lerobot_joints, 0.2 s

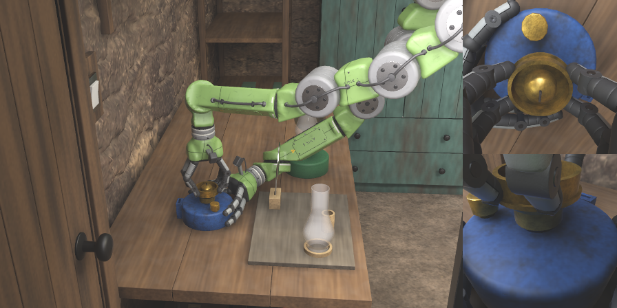R joints -5 15 9 34 121 -50 -22, 634 17 30, 67 71 -21, 73 -69 0, 126, tips 18 -76 145, 18 74 146, -18 73 147, -18 -74 146. L joints -17 48 8 32 147 105 8, 640 24 93, -1 0 -100, 91 41 -1, 45, tips 19 31 146, 18 -30 146, -18 -30 146, -18 31 146. Torso joints 812. Base. Camera 382 1345 825, 13 -89 -43, -99 -13 -3
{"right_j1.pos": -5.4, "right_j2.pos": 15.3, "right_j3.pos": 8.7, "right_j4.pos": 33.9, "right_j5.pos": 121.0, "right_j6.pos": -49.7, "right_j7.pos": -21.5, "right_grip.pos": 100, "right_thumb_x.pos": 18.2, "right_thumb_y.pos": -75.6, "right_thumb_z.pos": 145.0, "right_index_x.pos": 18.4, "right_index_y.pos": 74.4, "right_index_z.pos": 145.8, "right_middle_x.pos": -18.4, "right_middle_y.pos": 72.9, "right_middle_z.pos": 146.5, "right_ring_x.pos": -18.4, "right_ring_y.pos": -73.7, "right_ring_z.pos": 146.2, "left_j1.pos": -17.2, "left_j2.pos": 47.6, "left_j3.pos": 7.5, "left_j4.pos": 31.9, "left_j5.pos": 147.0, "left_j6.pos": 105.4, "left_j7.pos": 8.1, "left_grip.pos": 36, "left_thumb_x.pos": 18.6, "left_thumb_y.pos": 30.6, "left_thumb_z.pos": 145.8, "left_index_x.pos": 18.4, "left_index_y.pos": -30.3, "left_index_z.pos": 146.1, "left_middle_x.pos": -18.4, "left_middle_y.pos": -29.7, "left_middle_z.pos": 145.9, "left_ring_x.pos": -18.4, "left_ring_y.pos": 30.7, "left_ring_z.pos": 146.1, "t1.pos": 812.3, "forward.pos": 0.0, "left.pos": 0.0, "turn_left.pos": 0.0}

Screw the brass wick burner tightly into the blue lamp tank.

{"right_j1.pos": -5.2, "right_j2.pos": 15.2, "right_j3.pos": 8.7, "right_j4.pos": 34.0, "right_j5.pos": 121.1, "right_j6.pos": -50.0, "right_j7.pos": -21.7, "right_grip.pos": 95, "right_thumb_x.pos": 17.6, "right_thumb_y.pos": -57.6, "right_thumb_z.pos": 149.9, "right_index_x.pos": 19.4, "right_index_y.pos": 32.5, "right_index_z.pos": 152.7, "right_middle_x.pos": -17.4, "right_middle_y.pos": 36.8, "right_middle_z.pos": 152.5, "right_ring_x.pos": -17.4, "right_ring_y.pos": -25.8, "right_ring_z.pos": 152.2, "left_j1.pos": -17.4, "left_j2.pos": 47.0, "left_j3.pos": 9.7, "left_j4.pos": 29.5, "left_j5.pos": 147.3, "left_j6.pos": 104.3, "left_j7.pos": -21.1, "left_grip.pos": 24, "left_thumb_x.pos": 17.9, "left_thumb_y.pos": 18.4, "left_thumb_z.pos": 142.8, "left_index_x.pos": 18.4, "left_index_y.pos": -11.1, "left_index_z.pos": 140.8, "left_middle_x.pos": -18.4, "left_middle_y.pos": -11.5, "left_middle_z.pos": 141.4, "left_ring_x.pos": -18.4, "left_ring_y.pos": 11.6, "left_ring_z.pos": 140.9, "t1.pos": 812.0, "forward.pos": -0.1, "left.pos": 0.0, "turn_left.pos": 0.0}
